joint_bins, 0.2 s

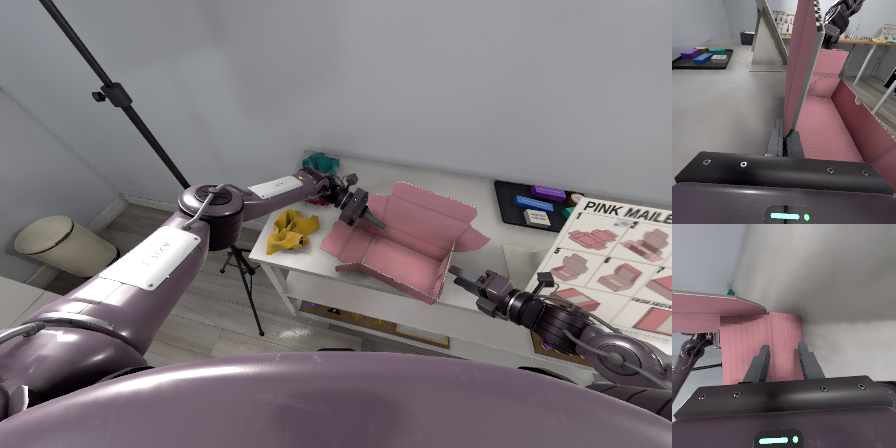R joints 96 125 -139 130 -12 9 -61, 352 -314 63, 70 45 -55, -28 -54 -79, 39. L joints 72 1 -110 37 -20 72 -135, 518 -140 63, -45 -84 -30, -88 47 0, 3. Torso joints 690. Base. Head 0 54. Camera 127 -3 611, 58 0 -81, 0 -100 0

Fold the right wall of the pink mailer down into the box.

115 104 133 143 144 83 133 92 127 127 128 126 128 129 128 0 129 128 128 128 128 128
